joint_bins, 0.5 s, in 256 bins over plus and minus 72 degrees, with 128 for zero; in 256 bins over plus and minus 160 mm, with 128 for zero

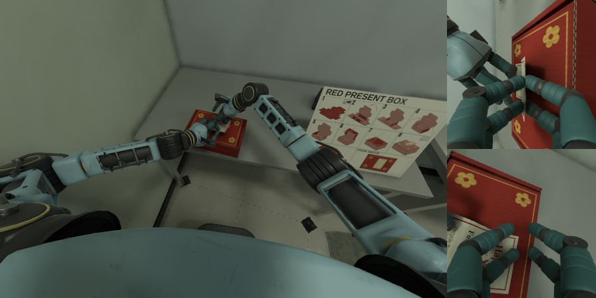R joints 54 0 -47 57 60 -63 24, 599 105 887, 22 64 -74, 94 6 33, 16, tips 19 -16 131, 19 16 131, -19 16 131, -19 -11 128. L joints 37 59 -68 124 3 -36 71, 508 102 898, 76 -46 -45, -48 7 -88, 0, tips 18 9 127, 19 -2 125, -19 -3 125, -19 8 127. Torso joints 686. Base. Head 8 58. Camera 119 10 1372, 53 7 -85, 14 -99 0

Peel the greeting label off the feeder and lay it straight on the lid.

128 128 128 128 128 128 128 37 128 128 128 128 128 128 128 128 128 128 127 128 122 133 130 135 123 127 132 32 128 139 132 128 112 136 128 111 136 128 144 136 128 128 128 128 128 128
